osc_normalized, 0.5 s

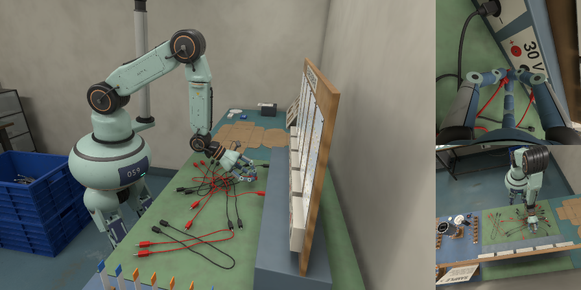R 489 237 46, 77 33 -54, 59 -69 42, 5, tips 0 -12 145, 5 3 143, -11 8 146. Base. Camera 860 -543 556, -52 75 -40, 82 57 -1

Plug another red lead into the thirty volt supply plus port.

[0.065, 0.141, 0.026, 0.083, -0.213, -0.094, 1.00, 0.000, 0.005, -0.002, 0.001, 0.000, 0.007, -0.004, -0.009, -0.001, 0.000, 0.000, 0.000]
